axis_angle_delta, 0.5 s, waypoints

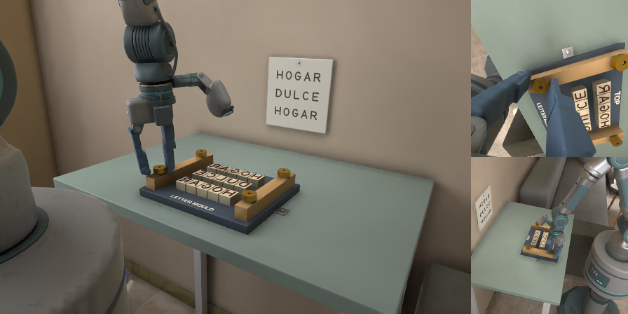R 342 -231 58, 1 -7 -100, 18 -98 7, 34. Base. Camera -348 -220 311, 92 -22 -32, -22 -97 2

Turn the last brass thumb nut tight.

position: 1.2 1.2 0.0; rotation: 0.00 0.00 1.00 67.8
base: 0.0 0.0 0.0
